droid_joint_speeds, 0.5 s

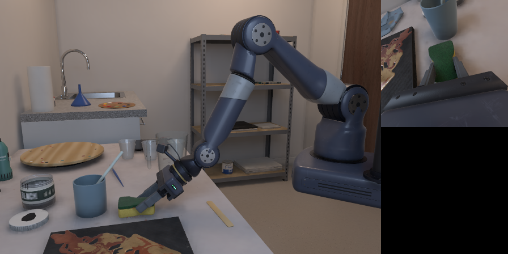R joints -48 64 88 12 -26 -7, 497 446 23, 61 53 -59, 65 -76 0, 44. Torso joints 471. Camera -12 1022 390, 51 -84 -20, -86 -52 -1

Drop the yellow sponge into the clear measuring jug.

[0.05, -0.08, 0.12, -0.11, -0.05, 0.07, 0.62, 0.000]
